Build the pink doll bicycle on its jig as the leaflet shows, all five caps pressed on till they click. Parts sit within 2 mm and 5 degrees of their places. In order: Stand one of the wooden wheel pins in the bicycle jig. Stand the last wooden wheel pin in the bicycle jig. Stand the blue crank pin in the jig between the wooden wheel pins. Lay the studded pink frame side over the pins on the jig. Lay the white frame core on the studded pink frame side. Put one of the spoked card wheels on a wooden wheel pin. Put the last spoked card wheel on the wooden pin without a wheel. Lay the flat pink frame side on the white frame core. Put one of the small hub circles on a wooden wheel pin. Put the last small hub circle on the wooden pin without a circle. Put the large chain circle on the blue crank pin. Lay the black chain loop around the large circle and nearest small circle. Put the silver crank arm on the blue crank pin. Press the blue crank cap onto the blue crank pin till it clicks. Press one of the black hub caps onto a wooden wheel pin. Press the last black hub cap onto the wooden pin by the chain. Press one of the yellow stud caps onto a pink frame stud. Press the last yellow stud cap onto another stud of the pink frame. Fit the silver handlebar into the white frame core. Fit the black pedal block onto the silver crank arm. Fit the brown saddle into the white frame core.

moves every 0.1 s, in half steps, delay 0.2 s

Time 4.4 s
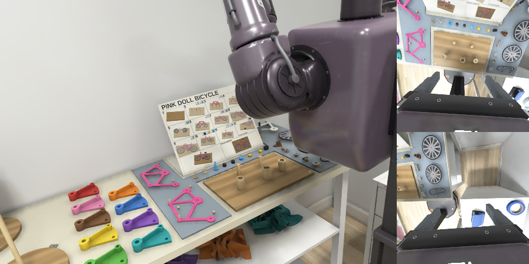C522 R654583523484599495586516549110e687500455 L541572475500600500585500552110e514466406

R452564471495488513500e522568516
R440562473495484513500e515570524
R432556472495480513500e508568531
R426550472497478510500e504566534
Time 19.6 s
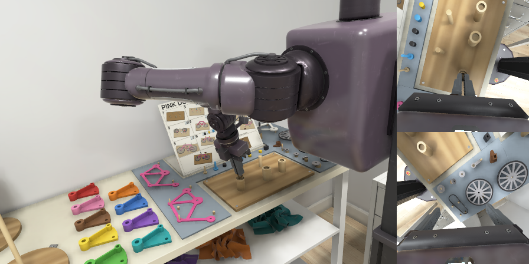C522 R600610507500600499503501600110e670526495 L518625461519597515562500422005e457528402

L502506500488500517500
L504506502484500520500
L504504502484500520500
L504504502486500518500
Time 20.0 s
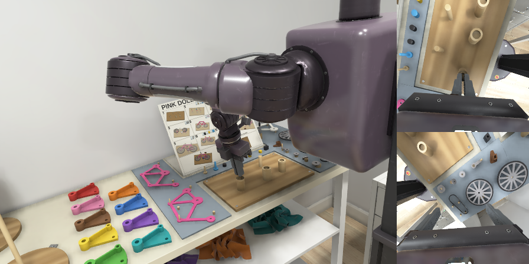C522 R600610507500600500503500600110e670526495 L518626461511599508562500422005e461526412

hold
hold
L498500498
hold
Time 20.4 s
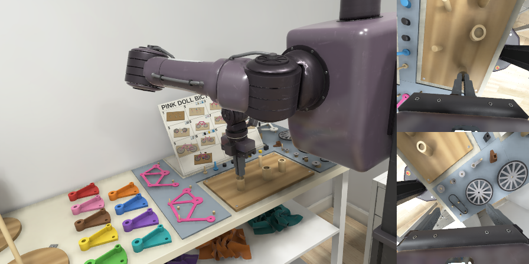C522 R600610507500600499503501600110e670526495 L518626461500600500563500422005e466525420

L500500498500500500500
hold
hold
hold
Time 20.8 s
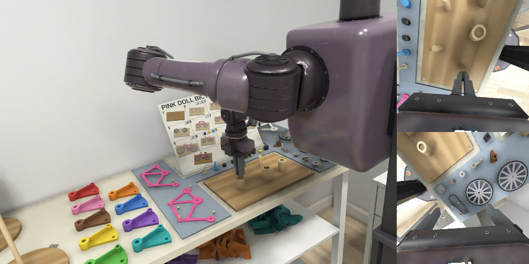C522 R600610507500600499503501600110e670526495 L518626461500600500563499422005e466525420

L500500498500500500510
hold
hold
hold
hold
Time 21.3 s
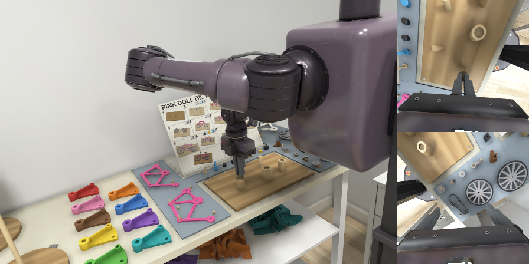C522 R600610507500600499503501600110e670526495 L518626461500600499563499422005e466525420

hold
L500490496
L500470496
L493456505502500500507
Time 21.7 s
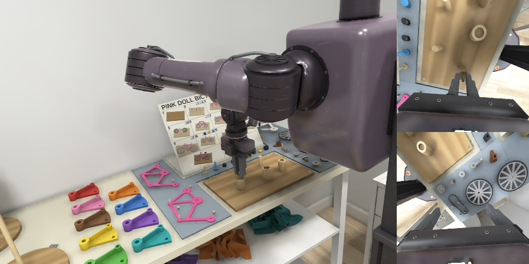C522 R600610507500600499503501600110e670526495 L518626461500600499563499422015e466525420

L475458527
L457470547
L445484565
L438494572e516492520
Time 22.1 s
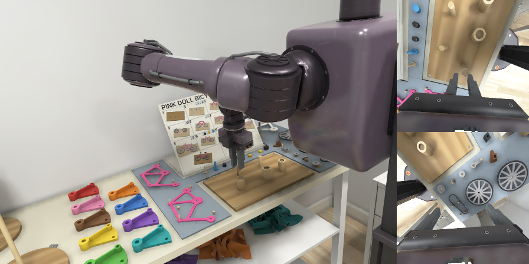C522 R600610507500600500503500600110e670526495 L515618465500600500563500422022e466521418

L436498572
L436500574
L436508572
L441522565
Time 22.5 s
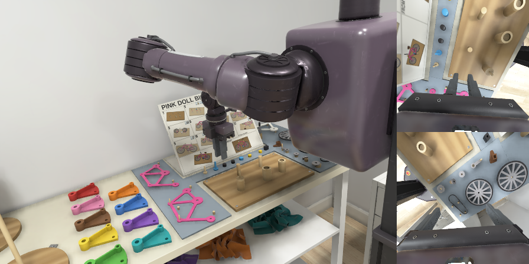C522 R600610507500600499503501600110e670526495 L501617482501600500563499422022e469520422

L453544550
L469558532
L485556514
L498540500e512518515
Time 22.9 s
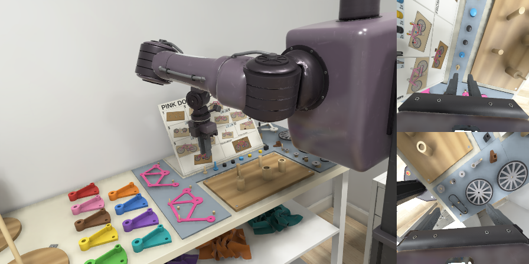C522 R600610507500600499503501600110e670526494 L490624495501600500562499422022e474526429

L502518496e509504509
Le504504504
hold
hold
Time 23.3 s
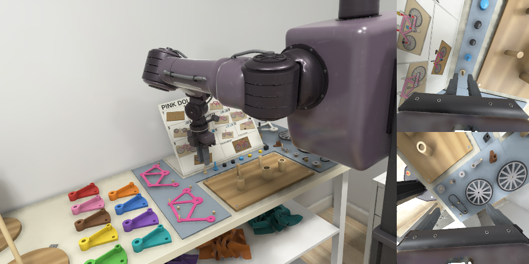C522 R600610507500600499503501600110e670527494 L489632496500600500562500422022e475528431

L500512498
L500526498
L500530498
L500526498
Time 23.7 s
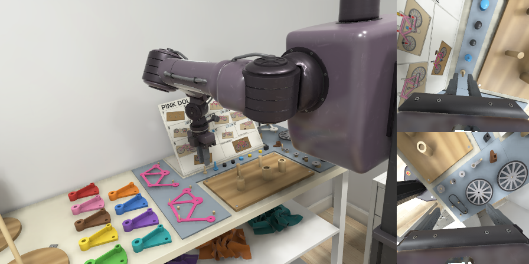C522 R600610507500600499503501600110e670527494 L489633497500600500563500422022e475530431

hold
L498502496
L500498496500500500478
hold
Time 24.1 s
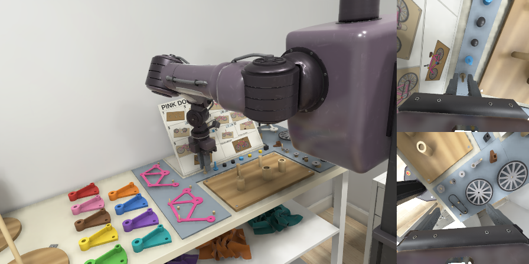C522 R600610507500600499503501600110e670527494 L489638497500600500563500422022e476532432

L500500498
hold
hold
hold
hold
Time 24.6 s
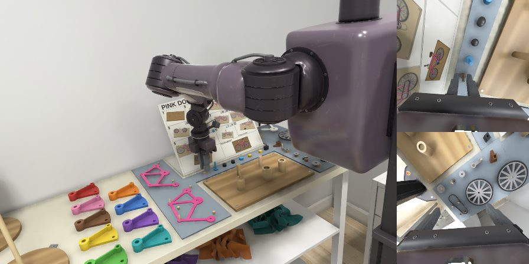C522 R600610507500600499503501600110e670527494 L489638497500600500563500422005e476533432

hold
L500496498
L500490498
L500482496
L500474496
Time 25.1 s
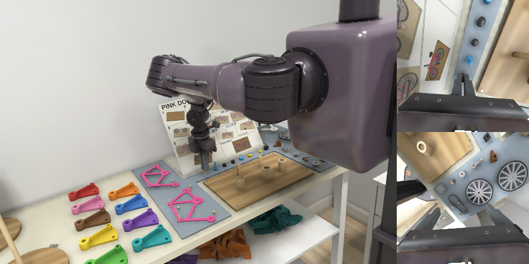C522 R600610507500600499503501600110e670527494 L489637497500600500563500422005e476532432

L500472498
L500482498
L500494496
hold
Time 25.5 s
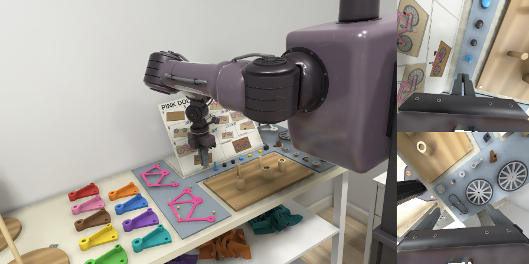C522 R600610507500600499503501600110e670527494 L489632497500600500563500422005e475530431

hold
L523488493502500500500
L551476486504500498500
L574468481505500493500
L592466479505500491500e498484496
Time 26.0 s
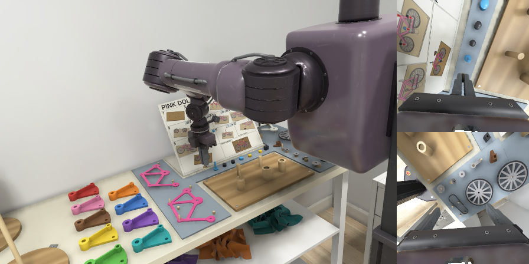C522 R600610507500600499503501600110e670527494 L492631496501600501563500422005e474528430

L600468478505500491500
L602470478507500491500
L602476476507500491500
L604480476507500491500
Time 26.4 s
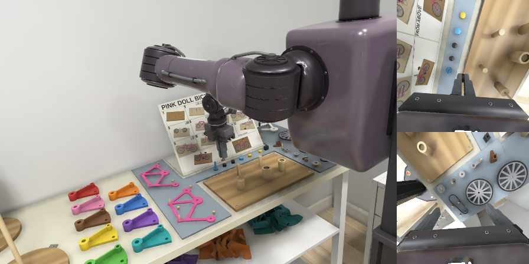C522 R600610507500600499503501600110e670526495 L513624492506600505563500422005e474526429

L606488478507500491500
L604492478507500491500e521508522
L604498476507500491500e525510525
L598502479505500491500e531514529
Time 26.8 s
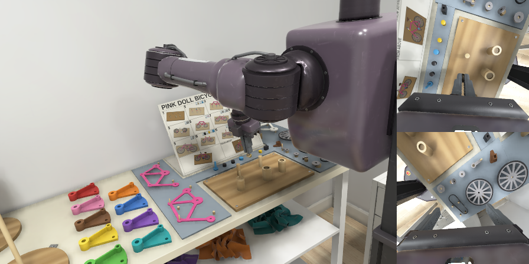C522 R600610507500600499503501600110e670526495 L536620487513599511563500422005e477527433

L582504480505500491500
L561506485
L531508490
L509510495
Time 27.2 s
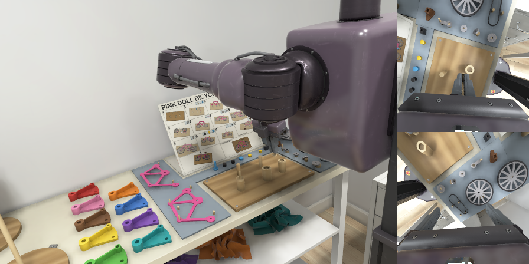C522 R600610507500600499503501600110e670527495 L556621483518597515563500422005e483530438

L500508498502500498500
L498504498
hold
hold
